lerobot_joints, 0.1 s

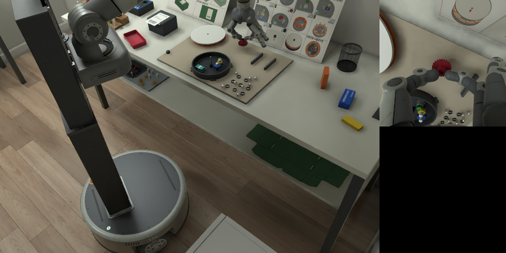R joints -2 67 14 60 -34 62 48, 766 104 906, 2 -1 -100, 68 -74 2, 11, tips 0 -20 158, 30 107 171, 0 14 161, -30 109 168. Torso joints 881. Base. Camera -29 -1152 1847, 24 65 -72, 90 -43 -9
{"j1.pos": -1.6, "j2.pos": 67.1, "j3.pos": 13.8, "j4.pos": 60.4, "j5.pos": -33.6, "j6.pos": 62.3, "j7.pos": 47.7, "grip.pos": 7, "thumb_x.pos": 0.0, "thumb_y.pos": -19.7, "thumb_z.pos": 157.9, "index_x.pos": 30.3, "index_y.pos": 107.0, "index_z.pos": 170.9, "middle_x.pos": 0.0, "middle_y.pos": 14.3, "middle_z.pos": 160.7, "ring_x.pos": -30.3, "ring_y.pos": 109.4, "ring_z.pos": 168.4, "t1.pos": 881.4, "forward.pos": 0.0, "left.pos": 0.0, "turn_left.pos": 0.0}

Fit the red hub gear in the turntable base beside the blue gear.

{"j1.pos": 0.2, "j2.pos": 58.6, "j3.pos": 14.1, "j4.pos": 73.1, "j5.pos": -32.2, "j6.pos": 57.8, "j7.pos": 50.3, "grip.pos": 0, "thumb_x.pos": 0.0, "thumb_y.pos": -14.0, "thumb_z.pos": 154.6, "index_x.pos": 30.3, "index_y.pos": 107.9, "index_z.pos": 170.6, "middle_x.pos": 0.0, "middle_y.pos": 4.7, "middle_z.pos": 155.9, "ring_x.pos": -30.3, "ring_y.pos": 101.6, "ring_z.pos": 173.3, "t1.pos": 881.4, "forward.pos": 0.0, "left.pos": 0.0, "turn_left.pos": 0.0}
